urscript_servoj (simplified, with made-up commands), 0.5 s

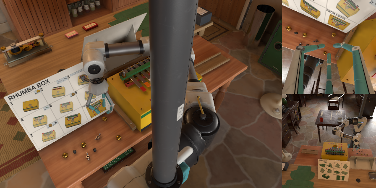R joints 96 44 -88 105 -89 92 -17, 488 -122 905, 0 -1 -100, -20 -98 1, 35, tips 0 -24 200, 21 12 199, -21 12 199. Torso joints 293. Base. Camera -111 170 1759, 49 -44 -76, -66 -75 0
servoj([1.6679, 0.7635, -1.5420, 1.8373, -1.5578, 1.6126, -0.2944])
rq_move(203)
set_thumb([0.000, -0.024, 0.200])
set_index([0.021, 0.012, 0.199])
set_middle([-0.021, 0.012, 0.199])
set_torso([0.293])
set_base([0.000, 0.000, 0.0000])

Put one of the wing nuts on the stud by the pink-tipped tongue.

servoj([1.6273, 0.6607, -1.5555, 1.8679, -1.5971, 1.5756, -0.1380])
set_index([0.021, 0.013, 0.200])
set_middle([-0.021, 0.013, 0.200])
